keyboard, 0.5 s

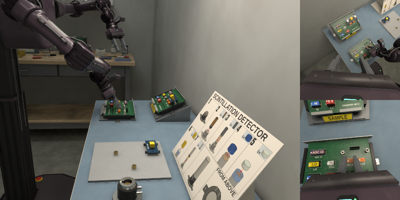R -149 470 1271, 55 83 6, 12 0 -99, 20. L -165 181 1481, 42 87 -27, -55 0 -84, 60. Base. Camera 1321, 1 32 95, 100 -4 0

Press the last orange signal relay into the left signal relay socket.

R> f15 x20 L> s1
